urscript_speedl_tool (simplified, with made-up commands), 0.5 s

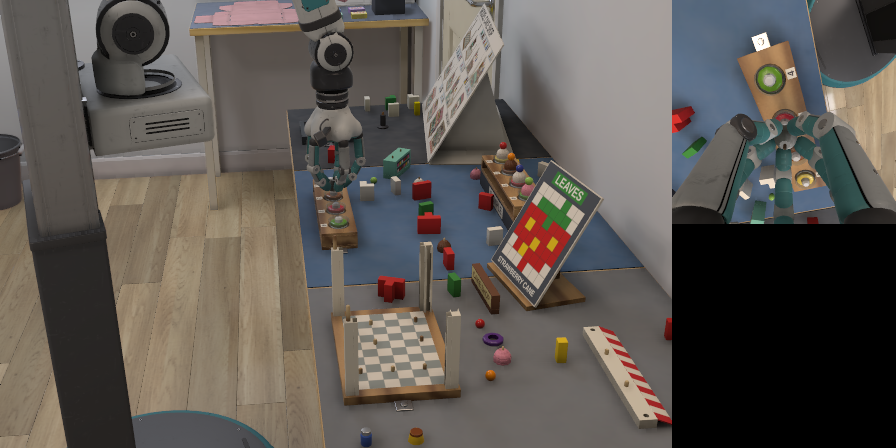R -19 656 1610, 0 100 -1, -40 1 92, 21, tips 0 -17 147, 18 -5 146, 11 16 147, -11 15 147, -16 -5 146. Base. Camera 756, -1 42 91, 100 3 0

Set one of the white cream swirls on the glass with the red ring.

speedl(in_tool([-0.006, 0.013, -0.002, 0.00, 0.00, 0.00]), a=5)
rq_move(245)
set_thumb([0.000, -0.005, 0.004])
set_index([0.005, -0.001, 0.003])
set_middle([0.004, 0.005, 0.005])
set_ring([-0.002, 0.003, 0.003])
set_little([-0.001, 0.000, 0.003])
set_base([0.000, 0.000, 0.000])
